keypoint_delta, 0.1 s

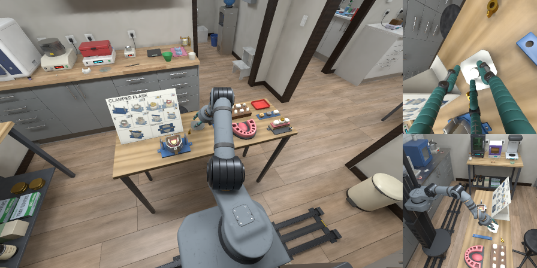R -31 783 798, -39 82 42, 91 29 29, 50. Base. Camera 819, 0 75 66, 100 0 0

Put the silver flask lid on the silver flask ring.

R500500500537511511464488489
